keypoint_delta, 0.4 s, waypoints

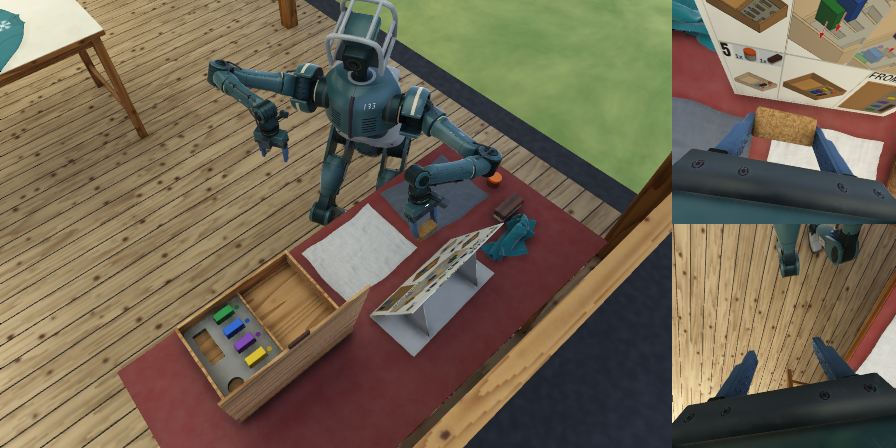R -264 1294 1198, 1 100 -1, 94 -1 -34, 76. L 248 1319 888, 19 95 -24, -77 -1 -64, 75. Base. Camera 1485, -3 82 57, 100 3 0

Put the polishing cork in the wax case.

R500500500 L341503454529482472522483466 B500500500
